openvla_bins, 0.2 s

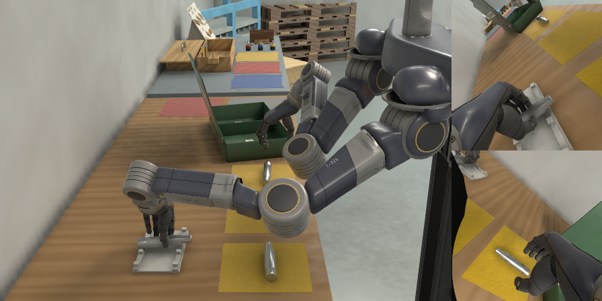R 155 -19 1572, 4 92 38, -100 2 7, 50, tips 15 14 124, 21 79 126, 4 79 125, -12 80 122, -28 81 109. L -143 210 1243, 4 92 38, -6 38 -92, 20, tips 16 -29 124, 22 -63 125, 5 -64 125, -12 -62 121, -28 -60 109. Base. Camera 1542, -4 -92 -38

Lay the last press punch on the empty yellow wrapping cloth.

128 128 128 128 128 128 133 128 128 128 128 128 128 128 128 128 128 128 128 128 128 128 129 119 124 128 128 128 14 128 128 128 128 128 128 128 128 128 128 128 128 128 128 128 128 128 128
